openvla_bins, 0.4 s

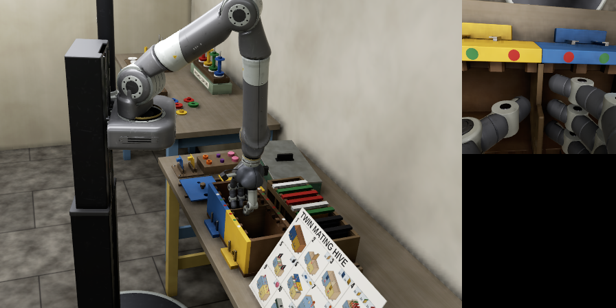R 46 175 1791, -10 85 52, -34 -52 78, 18, tips 0 -22 176, 30 19 178, 0 19 178, -30 19 178. Base. Camera 1083, 6 -90 -44

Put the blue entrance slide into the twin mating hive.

131 86 107 128 128 128 29 128 128 128 128 128 128 128 128 128 128 128 128 128 128 128
